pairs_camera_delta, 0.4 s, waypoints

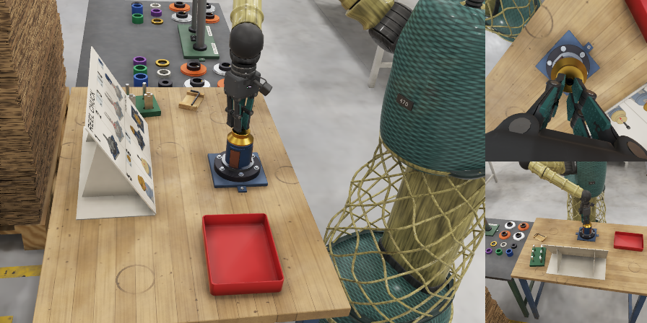R -12 -108 1428, -9 81 58, -76 31 -56, 15. Camera 906, 10 -81 -58

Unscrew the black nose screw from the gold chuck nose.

position x=+22 y=+18 z=-23 rotation rx=+0.2 ry=-0.1 rz=+0.0 grip=-1
